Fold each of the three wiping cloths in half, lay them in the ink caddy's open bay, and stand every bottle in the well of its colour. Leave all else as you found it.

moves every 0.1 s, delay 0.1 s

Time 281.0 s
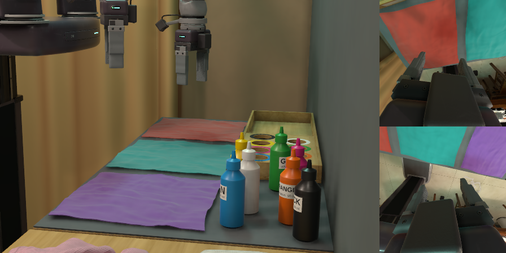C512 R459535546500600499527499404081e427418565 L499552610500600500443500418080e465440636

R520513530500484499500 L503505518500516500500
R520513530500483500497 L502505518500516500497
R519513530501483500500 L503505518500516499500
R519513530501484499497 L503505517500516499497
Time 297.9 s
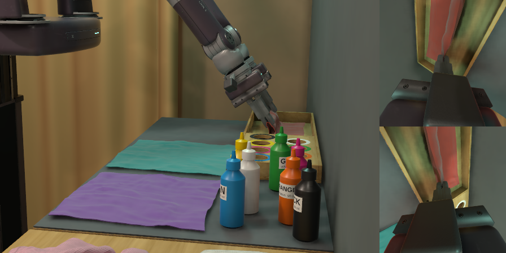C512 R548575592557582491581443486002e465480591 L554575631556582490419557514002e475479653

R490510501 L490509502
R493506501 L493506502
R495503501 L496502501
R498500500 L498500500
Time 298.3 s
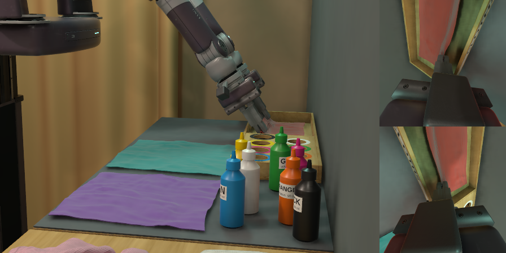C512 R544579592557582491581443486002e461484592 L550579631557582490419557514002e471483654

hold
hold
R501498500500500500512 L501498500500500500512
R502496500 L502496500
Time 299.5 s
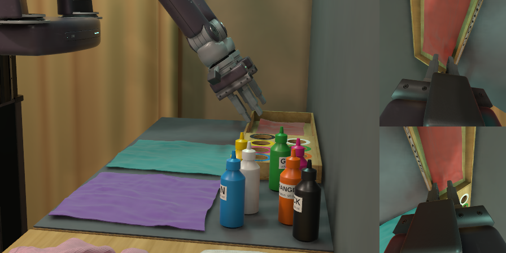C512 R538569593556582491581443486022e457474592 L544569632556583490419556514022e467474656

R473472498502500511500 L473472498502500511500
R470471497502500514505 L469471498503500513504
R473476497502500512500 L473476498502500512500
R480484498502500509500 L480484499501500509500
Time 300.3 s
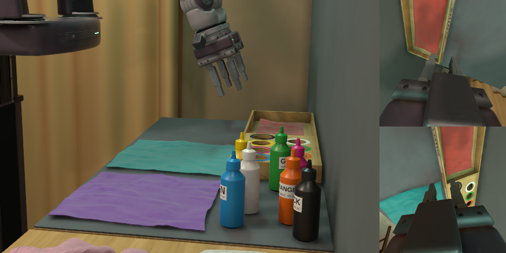C512 R523555592537593494591463485035e460446591 L530555631537593494409538515035e471445651

hold
R492501489500500502503 L491500490500500502503
R484502477501500504507 L483501478501500504507
R476504465502500507500 L476503465502500506500
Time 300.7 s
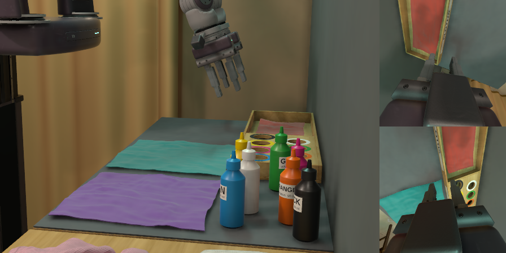C512 R521555589535594494592465485042e460445590 L528555629535594494408535515043e471444650

R470506457501500508503 L471506457502500508504
R469507455501500508500 L469508455501500509500
R470508457501500509504 L470508457501500509503
R472509460501500509500 L472509460501500508500
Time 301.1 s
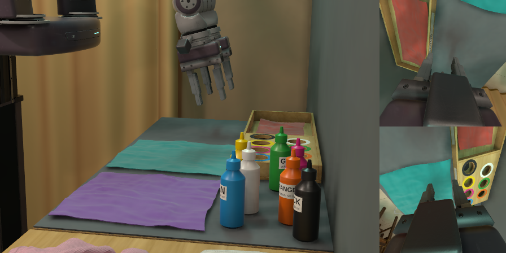C512 R509558571524597497596475484049e462441579 L516558611524597496404524516049e468446639

R474510463501500508503 L474510463501500508503
R476510466501500507500 L477510466500500507500
R478511468501500506500 L479511468500501506500
R480512471500500506500 L480512471500500506500
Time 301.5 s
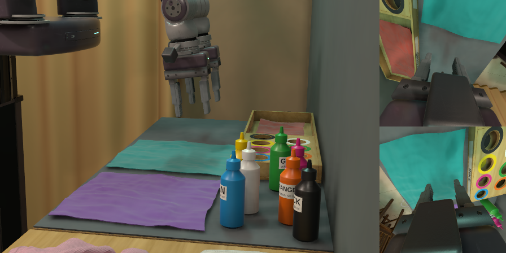C512 R499563555513599499598487484052e461443567 L506562595513599498402513516052e465452629

R482513474500500506500 L482513474500500506500
R485512477500500505500 L485513478500500505500
R487513480500500504503 L488513480500500504503
R489514483500500503500 L490513483500500503500
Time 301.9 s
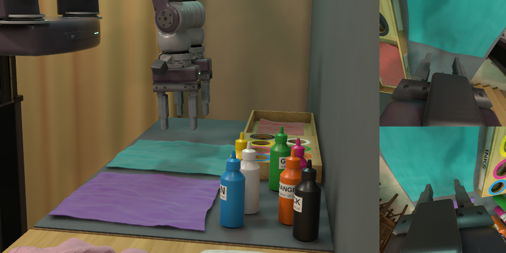C512 R492569544505600500598495484054e461448557 L499568583505600499402505516052e463460621

R491515485500500503500 L491515486500500503500
R493517487 L493518488500500502500
R494519489500500502500 L494520489500500502500
R495519492 L494520491
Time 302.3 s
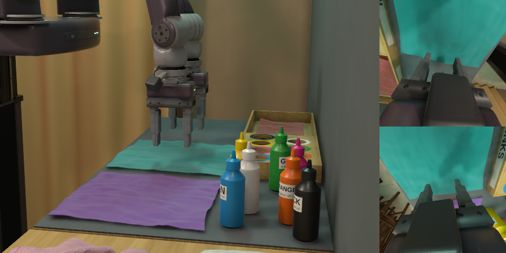C512 R489576537502600501599498484055e462454551 L496576577501600500401501516055e463469617

R496518494499500501500 L496518494499500501500
R498514498 L498514498
R499510501 L499511500
R499508502500500500500 L499508501
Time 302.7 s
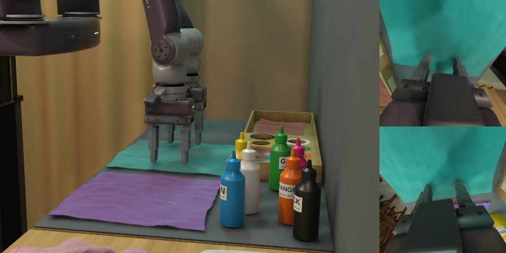C512 R488583535500600500599500484055e464462548 L495583574500600500401500516055e463478614

R499506501 L499507502
R499504500 L500504501
hold
L499501501
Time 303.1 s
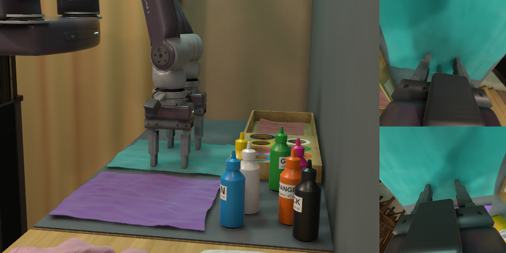C512 R488586535500600500599500484055e464464548 L495586574500600500401500516055e463481614

R499502501
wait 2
R499502501500500500490 L500501501500500500490
R499502501500500500490 L500501501500500500490
L499501501500500500490
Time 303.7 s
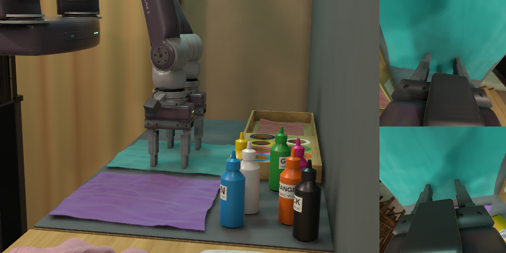C512 R488586535500600500599500484049e464464548 L495586574500600500401500516054e463481614

L499501501
R499502501500500500490 L499501501500500500492
R499502501500500500490
hold
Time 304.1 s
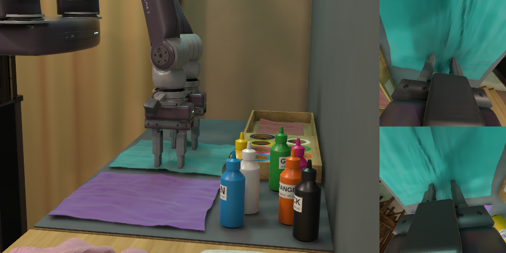C512 R488586535500600500599500484038e464464548 L495586574500600500401500516038e463481614

hold
R499502501500500500491 L499501501500500501492
hold
hold
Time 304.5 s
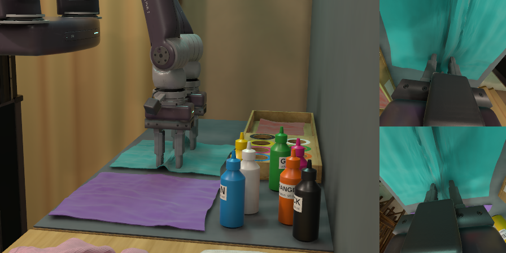C512 R488586535500600500599500484030e464464548 L495586574500600500401500516030e463481614

hold
R499502501500500501490 L499501501500500500491
R499502501500500501490 L499501501500500500490
hold
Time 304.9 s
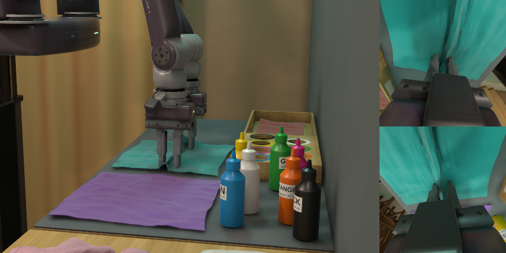C512 R488586535500600500599500484021e464464548 L495586574500600500401500516021e463481614

R498502501501500500503 L498501502500500500503
hold
R500499501499500500500 L500499500
hold
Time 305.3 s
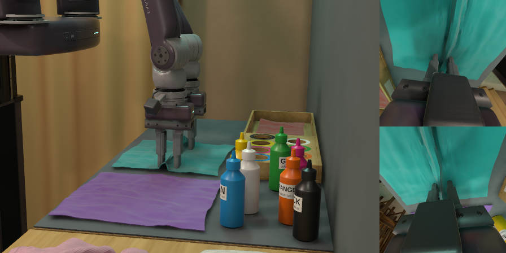C512 R488586535500600501599500484023e464464548 L495586574500600500401500516023e463481614

hold
hold
hold
R499499501500500500477 L499499502500500500476
R499494501 L499494502
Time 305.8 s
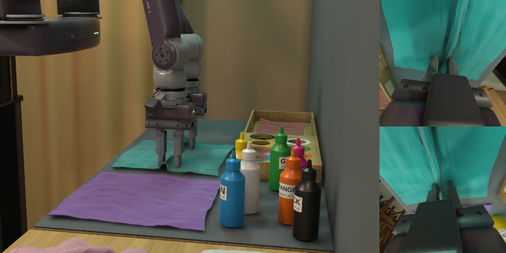C512 R488586535500600500599500484024e464464548 L495586574500600500401500516024e463481614

R499488501 L499488501
R499481501 L499481501
R500476501 L499476502
R499474501 L499474501
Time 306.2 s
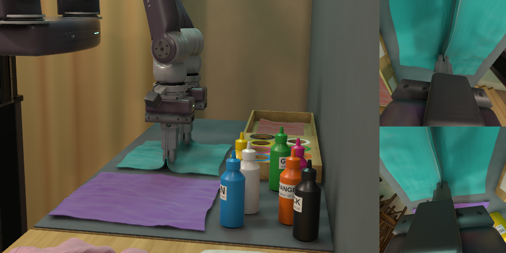C512 R488581535500600500599500484002e463460549 L495582574500600500401500516002e463477615

R500474501 L499474501
R499475501 L499474501
R500475501 L500475501
R499475501 L499475502
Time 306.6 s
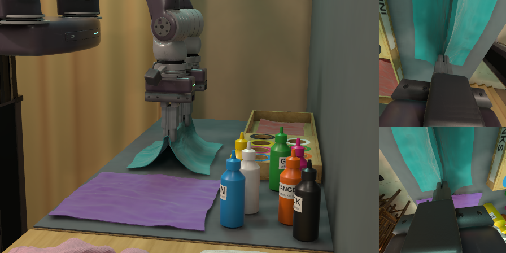C512 R488571535500600500599500484002e460451551 L495571574500600499401500516002e462468616

R500475501 L499475502
R501475502 L501475502500500499500
R504476503500500499500 L503476503
R508476506500500497500 L507476506499500497500
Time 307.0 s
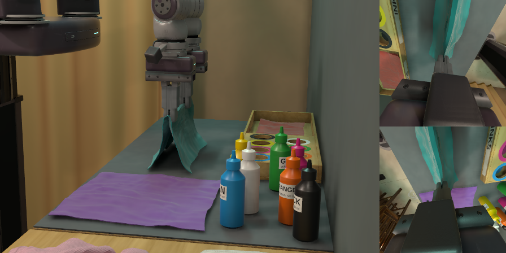C512 R488560535500600500599500484002e456443553 L495560574501600499401501516002e460460618

R512476508500500496500 L512476509499500495500
R516476510499500494500 L515475511499500494500
R518477510499500494500 L516477511499500494500
R515482509499500495500 L513482509500500495500
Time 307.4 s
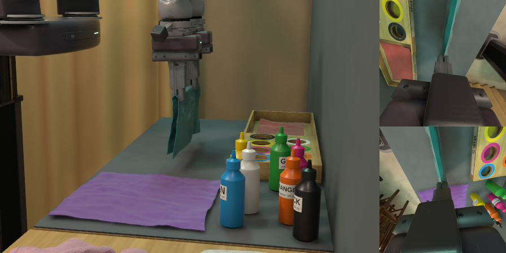C512 R493550538506600499598494484002e453437557 L500550577507600498402507516002e460452622

R510488506499500496500 L509488506500500496500
R504494503 L504494503
hold
R499499501
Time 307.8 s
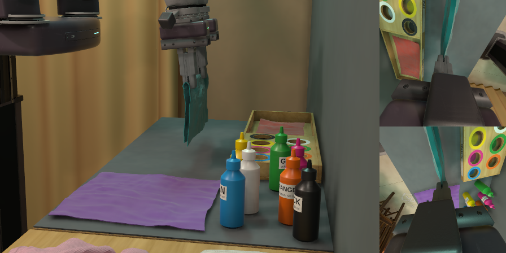C512 R498545540512599498598488484002e452434560 L504545580512599498402512516002e460448624

hold
L499499502
hold
R499499502
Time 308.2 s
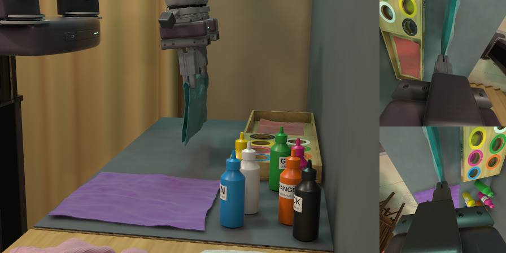C512 R498545540511599498598488484002e452434560 L504545580512599498402512516002e459448624

hold
hold
hold
hold
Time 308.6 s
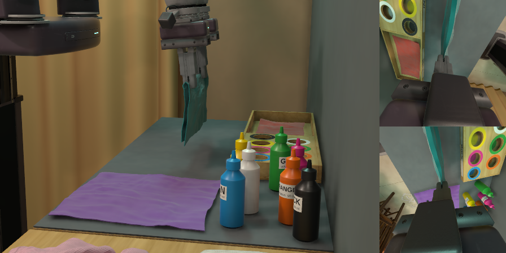C512 R498545540511599498598488484002e452434560 L504545580512599498402512516002e460448624

hold
hold
hold
hold
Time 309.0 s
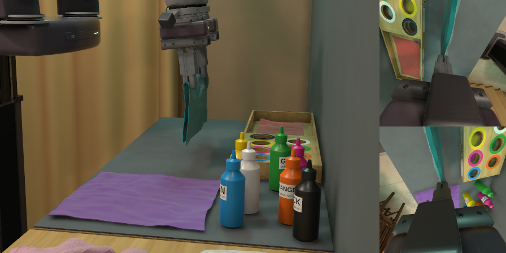C512 R498545540511599498598488484002e452434560 L504545580512599498402512516002e460448624

hold
hold
hold
R500498503 L500499503
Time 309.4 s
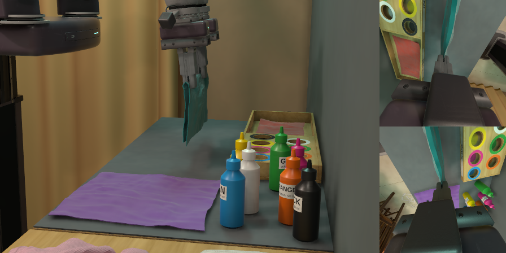C512 R498545540511599498598488484002e452434560 L504545580512599498402512516002e460448624

R504498511500500499500 L504498511500500499500
R509497522500500498500 L509497521500500498500
R515496534499500497500 L515495534499500497500
R520495541499500496500 L520495542499500496500
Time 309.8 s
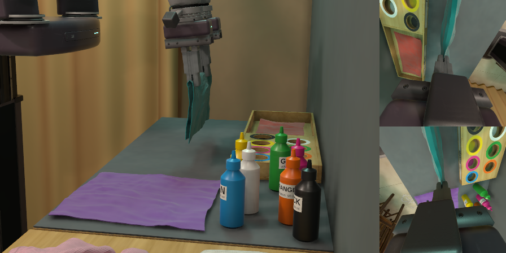C512 R501544546513599498598487483002e452433562 L507544585514599497402514516002e460446627

R523495543500500495500 L523496544500500496500
R524495541500500495500 L524497542500500495500
R525496538500500494500 L525497538500500495500
R525497535499500494500 L525497535500500495500
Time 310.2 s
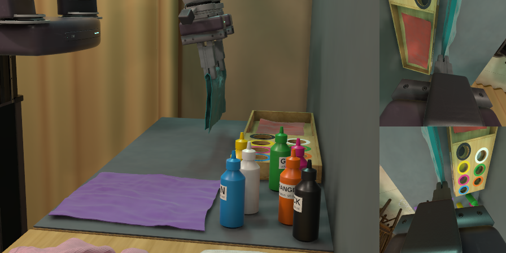C512 R511543564519598496597480483002e455433573 L517543603520598496403520516002e464441637

R526498532499500494500 L526497532499499494500
R526498529499500494500 L526498529499499494500
R526498526500500494500 L526498526500500494500
R526498522500500493500 L526498522500500493500
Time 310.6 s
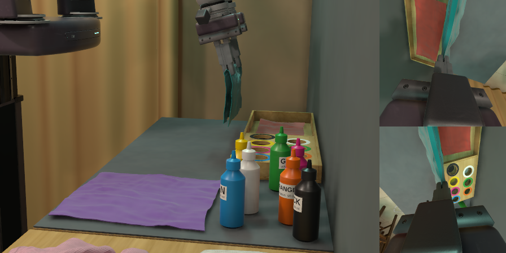C512 R522542577527596495595472484002e458436581 L529542617527596495405528516002e468440644

R527499519499499493500 L527499519499500493500
R528499516499499492500 L527500516499500493500
R530501513499500492500 L530501514499500492500
R533503512498500491500 L533502512498500491500
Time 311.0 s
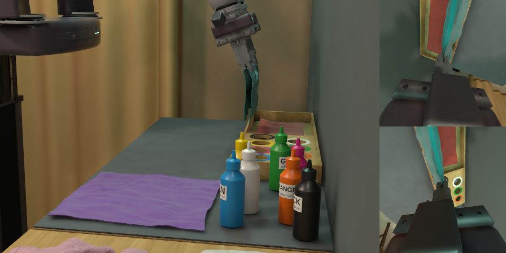C512 R534542585537593494592463485002e462440586 L541542625536593494408537515002e472442649

R535504510498500490500 L534505511498500491500
R536505509499500490500 L535506509499500490500
R534506506499500491500 L533506506499500491500
R531507503499500492500 L530506503499499492500
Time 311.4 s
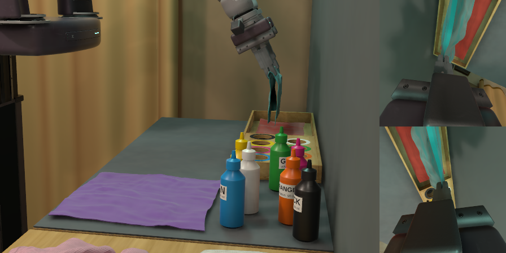C512 R550545590548588492586452485002e467449590 L556545629548587492414548515002e478448652

R526507500499500494500 L526506500499500493500
R522507497499500495500 L522507498499500495500
R519507496499500496500 L519507497499500497500
R517508496499500497500 L517508496499500497500
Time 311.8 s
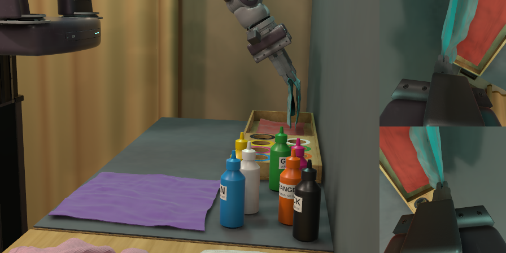C512 R561548590554584491582445486002e472459591 L567549629554584491418555514002e482457653

R515509496 L515508496
R512509496500500498500 L512509497500500498500
R508506497 L508506498
R505504498 L504504499
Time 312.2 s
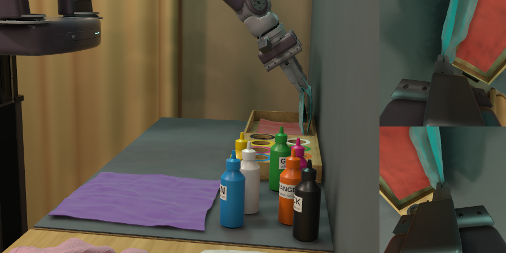C512 R567553589556582491581443486002e475467590 L574553628556582491419557514002e486465652

hold
hold
hold
hold
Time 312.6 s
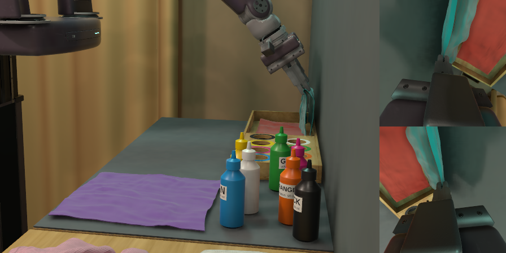C512 R568553588556582491581443486002e476470590 L575553628557582491419557514002e487467652

hold
R498499499
hold
R498499499
L499499500
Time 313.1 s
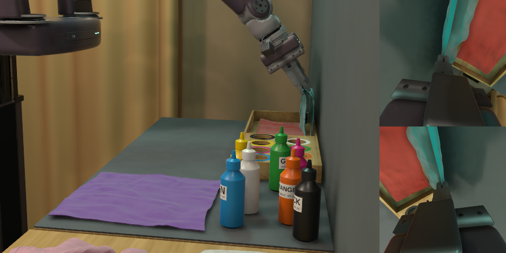C512 R568553588556582491581443486002e476470590 L575553628557582491419557514002e487467652

hold
hold
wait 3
R495501501 L495501501
R492504501 L492504501
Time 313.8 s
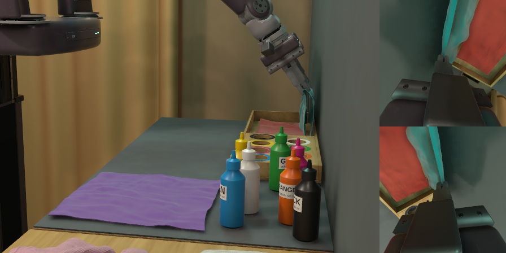C512 R568553588556582491581443486002e476470589 L575554628557582490419557514002e487468652

R489506502 L488507502
R486509502 L486509502
R484511502 L485510503
R484511502 L485511503
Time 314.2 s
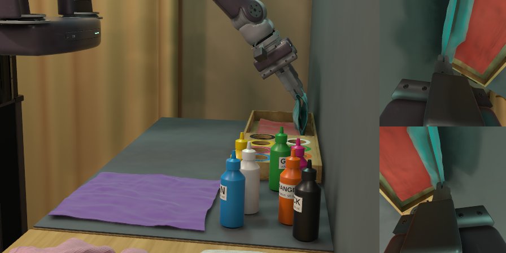C512 R564557589557582491581443486002e475469590 L570557629557582491419557514002e486467652

R485511502 L485512503
R486512502 L485513502
R486513502 L486512502
R486513502 L486512503
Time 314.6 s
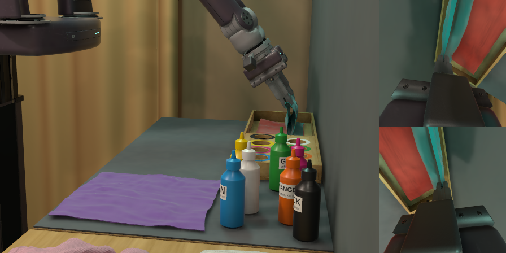C512 R559562590557582491581443486002e473469591 L565562629557582490419557514002e483468652

R486512502 L486512503
R485512502 L487512502
R485512502 L486512502
R486512502 L486513503
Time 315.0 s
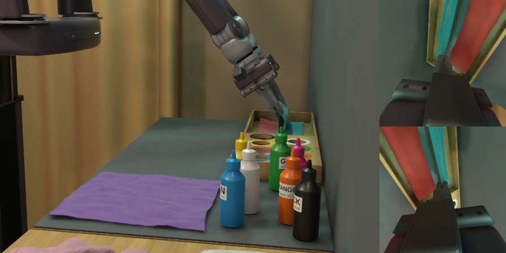C512 R552569591557582491581443486002e470473591 L559569630557582490419557514002e479473653

R486513502 L486512503
R486513502 L487512502
R486512502 L486512502
R487511502 L487512502
